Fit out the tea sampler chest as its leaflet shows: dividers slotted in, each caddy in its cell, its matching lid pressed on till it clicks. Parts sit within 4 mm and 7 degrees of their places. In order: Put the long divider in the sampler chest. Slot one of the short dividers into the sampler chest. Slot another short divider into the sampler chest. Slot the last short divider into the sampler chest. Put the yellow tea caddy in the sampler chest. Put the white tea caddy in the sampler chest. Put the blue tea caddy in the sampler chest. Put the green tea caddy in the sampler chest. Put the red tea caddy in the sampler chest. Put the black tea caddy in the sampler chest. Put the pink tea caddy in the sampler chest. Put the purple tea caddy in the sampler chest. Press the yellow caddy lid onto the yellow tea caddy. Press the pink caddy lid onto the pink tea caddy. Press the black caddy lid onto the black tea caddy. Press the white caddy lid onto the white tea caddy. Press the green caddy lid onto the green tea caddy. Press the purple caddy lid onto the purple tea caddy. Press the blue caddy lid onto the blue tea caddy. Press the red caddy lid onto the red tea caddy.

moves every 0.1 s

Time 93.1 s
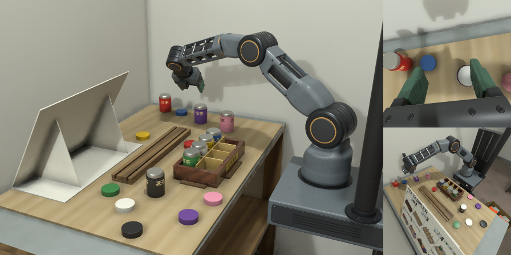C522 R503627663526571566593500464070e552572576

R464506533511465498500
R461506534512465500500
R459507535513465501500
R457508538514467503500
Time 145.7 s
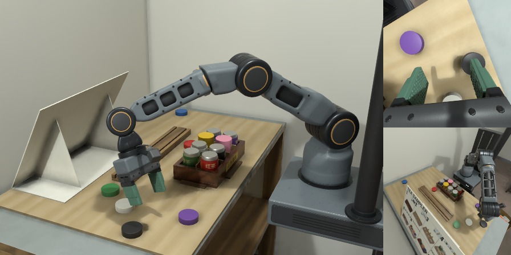C522 R472644478531591474433501426070e536578515

R479523468500506501500
R489515482
hold
hold
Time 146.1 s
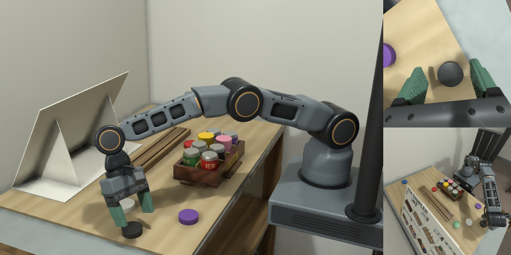C522 R467651469529592473429501429070e531589510

hold
R498507500
R497514501500500501500
R498518501
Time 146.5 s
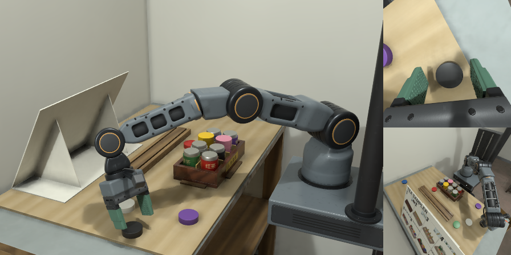C522 R466653469528592472429501429070e531591510

R500517501500500500493
R500513500
R500508500
R500503500
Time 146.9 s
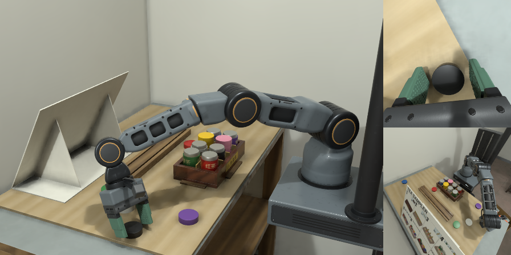C522 R466659469528592472429501429063e530593510

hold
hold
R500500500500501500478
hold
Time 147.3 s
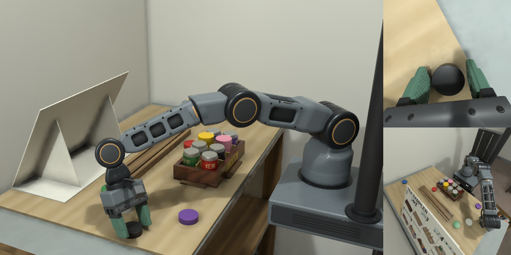C522 R466659469528592472429501430054e530593510

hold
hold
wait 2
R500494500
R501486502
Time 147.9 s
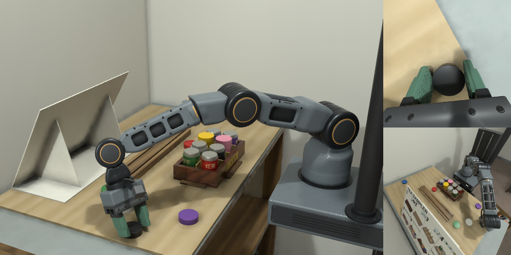C522 R466659469528592472429501430051e530593510

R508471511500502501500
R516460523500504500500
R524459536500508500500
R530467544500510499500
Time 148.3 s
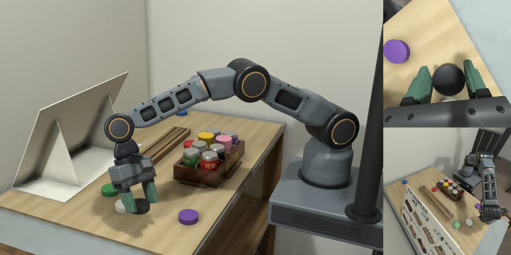C522 R472645478526592470424500435052e537575516

R535475550500512499500
R536480552501512500500
R536486553501512500500
R536489554500512499500
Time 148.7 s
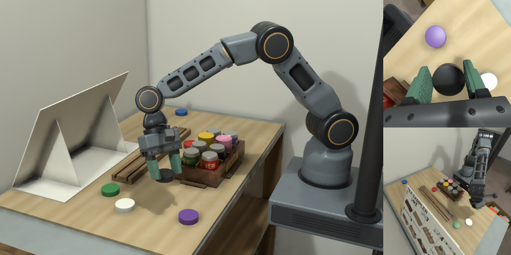C522 R487636498520592466414499449051e553555527

R537491555500512499500
R537493555501512499500
R537495554501512499500
R537497555500511499500
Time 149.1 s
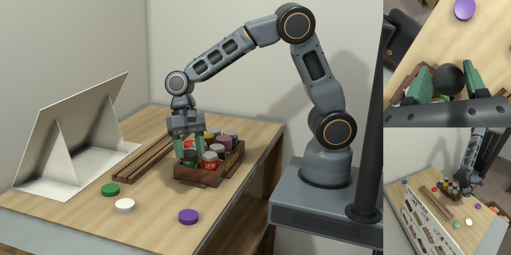C522 R502633521514592463406500465051e569545536

R537498555500510499500
R536498554501509499500
R532499547501507499500
R526500537501504499500
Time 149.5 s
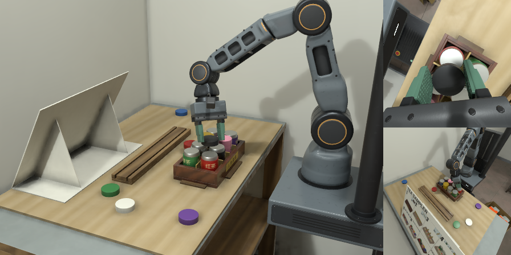C522 R517632542509592461403500477051e582541540

R515501521
R505500508
R500500502
R499500501500500500500
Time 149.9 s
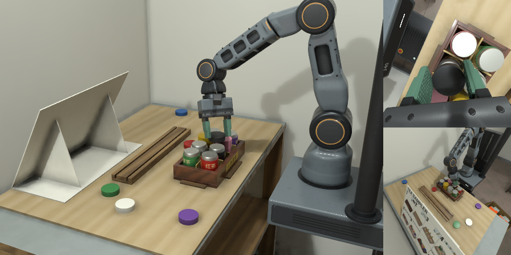C522 R521632547509592461402501478051e584541541

R500501500
R500507500
R501514499
R501515499
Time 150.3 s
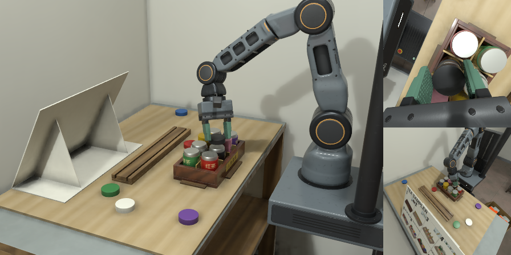C522 R521635547509592461402501478051e582541541

R500512500
R500510500
R500509500
R500508500
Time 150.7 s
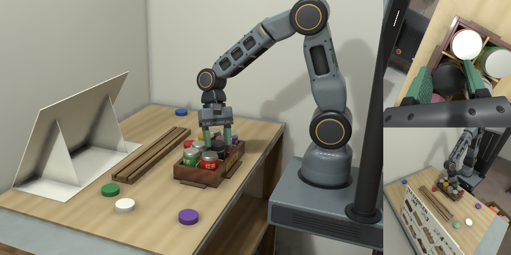C522 R522639547509592461402501478051e580542542

R500507501
hold
R500503500
R500502500
R500500500
hold
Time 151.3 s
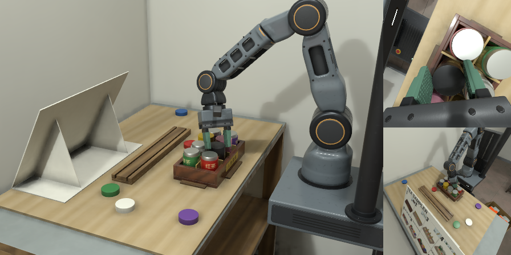C522 R521640547509592461402501478051e579542543

hold
R500500500500500500514
R500500500500500500507
hold
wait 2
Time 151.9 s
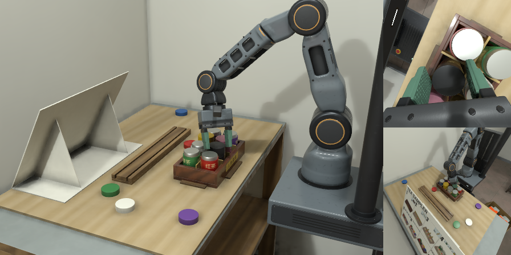C522 R521641547509592461402501478058e579542543

hold
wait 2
R500490500
R497481498500501500512
R482476486500504500500
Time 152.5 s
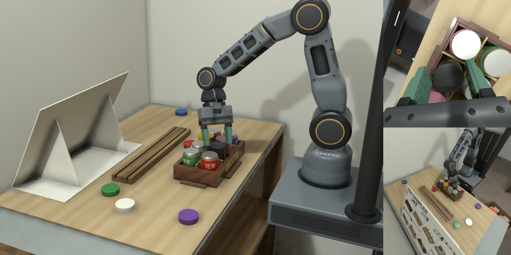C522 R521637547509592461402500479058e581541542

R465478472500508500500
R454485462500511500500
R451493460500512500500
R449499459499513500500
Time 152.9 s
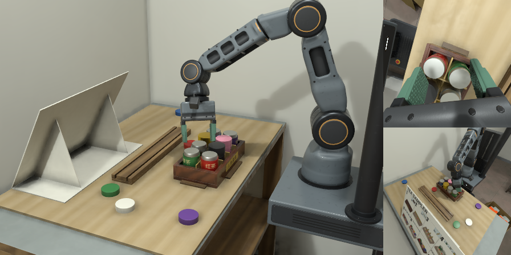C522 R504630533504592461400501492070e575543539

R448503459499513501500
R448507459499512501500
R448511459500512500500
R449516460500512500500
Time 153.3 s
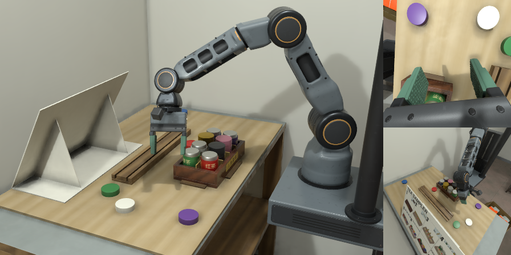C522 R482633517497592461401501510070e560550535

R451520461499511501500
R453526462499510501500
R456530465500508501500
R464532472500505501500
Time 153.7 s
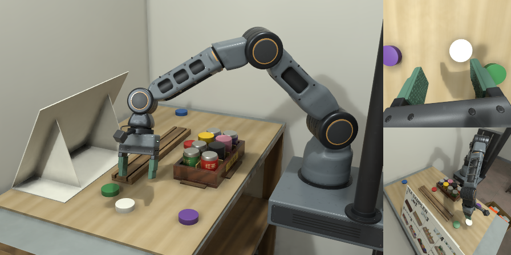C522 R463642501492592462403501523070e544563528

R474529480499503501500
R486519489
R494507496500501501500
R499501500
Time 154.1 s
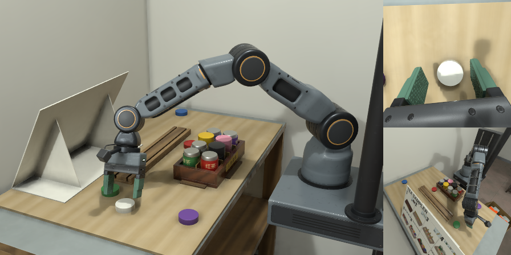C522 R456650495490592462403501526070e538571525

hold
R500502501
R499506501
R499513501
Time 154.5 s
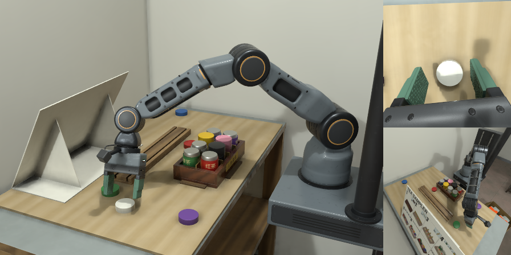C522 R455651496490592462404500526070e537571525

R499516500
R500516500500500500493
R500512500
R501508500
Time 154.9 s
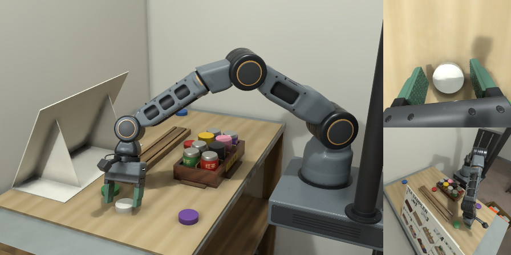C522 R455657496490592462403500526069e536574525

R500503500
hold
R500500500500500500478
hold
